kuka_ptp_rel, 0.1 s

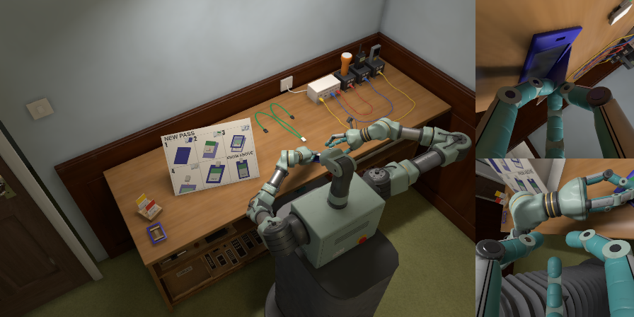R joints 72 100 -71 141 -80 39 -30, 364 -269 221, 52 66 -54, -34 -43 -84, 30, tips 0 -23 146, 20 12 146, -20 11 146. L joints 47 -8 -58 80 -150 63 45, 496 -290 42, 22 -81 -55, 97 10 23, 0, tips 0 6 146, 7 -5 146, -6 -3 146. Torso joints 292. Base. Camera -547 626 1569, 60 -29 -75, -50 -87 -7

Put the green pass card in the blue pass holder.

R: GRIP(30.4)
L: PTP_REL {A1 -0.16, A2 -0.05, A3 0.09, A4 -0.08, A5 0.13, A6 -0.25, A7 -0.09}
